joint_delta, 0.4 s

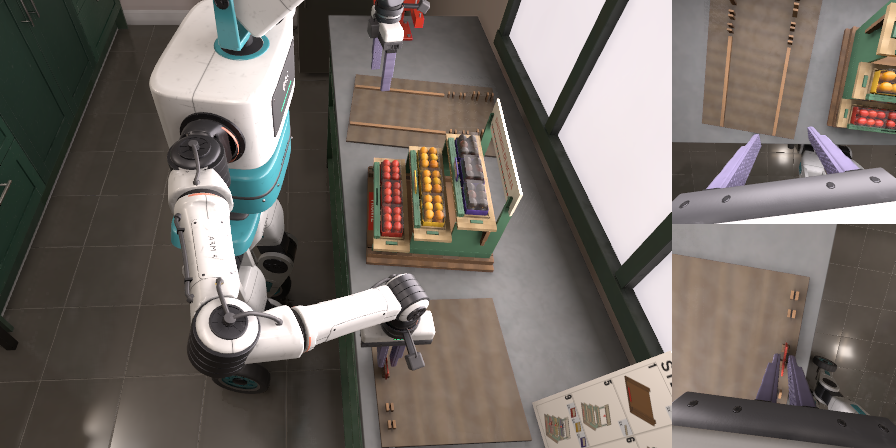R joints 91 71 -108 105 -94 73 -66, 418 -379 868, 1 0 -100, -98 -20 -1, 14. L joints 91 82 -77 127 99 -102 66, 330 350 1029, 0 0 -100, 34 -94 0, 86. Torso joints 395. Base. Camera 331 -782 1816, -5 61 -79, 99 13 4

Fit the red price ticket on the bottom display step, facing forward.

R500500500500500500500494 B500500500
